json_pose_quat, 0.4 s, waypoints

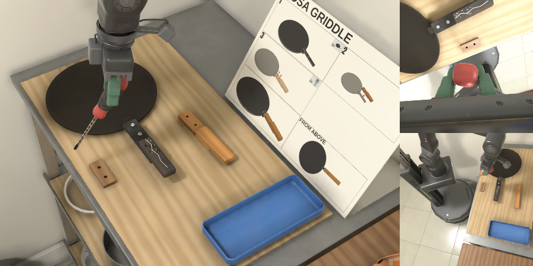R 406 -314 224, -12 12 -98, -72 -70 0, 33. Camera -215 -880 996, 58 35 -73, 52 -86 0
{"arm": {"position": [0.406, -0.314, 0.224], "rotation": [0.033, -0.917, 0.388, 0.081], "gripper": 0.033}}

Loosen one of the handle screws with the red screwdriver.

{"arm": {"position": [0.420, -0.307, 0.232], "rotation": [0.012, -0.856, 0.516, 0.021], "gripper": 0.023}}
